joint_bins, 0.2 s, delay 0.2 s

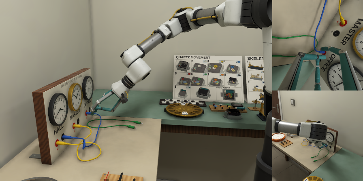R joints 89 67 -117 106 -150 42 -100, 617 -376 57, 70 -8 -71, 71 -8 70, 32, tips 0 28 181, 17 10 200, -17 9 199. Torso joints 455. Camera 405 567 433, 3 -96 -27, -100 -3 0

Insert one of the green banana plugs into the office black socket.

137 122 133 131 164 163 136 47 128 128 128 128 128 128 128 128 128 128
